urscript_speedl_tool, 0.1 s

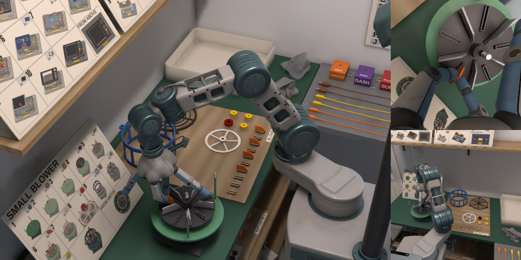R -111 1230 1187, 14 99 -3, -18 0 -98, 0, tips 0 -8 158, 119 0 143, 0 11 158, -114 0 146. Base. Camera 2218, -1 64 77, 100 2 0

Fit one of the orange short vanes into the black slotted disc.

speedl(in_tool([0.009, 0.000, 0.006, 0.00, -0.14, 0.01]), a=5)
rq_move(255)
set_thumb([0.000, 0.000, 0.000])
set_index([0.000, 0.000, 0.000])
set_middle([0.000, 0.000, 0.000])
set_ring([0.000, 0.000, 0.000])
set_base([0.000, 0.000, 0.00])
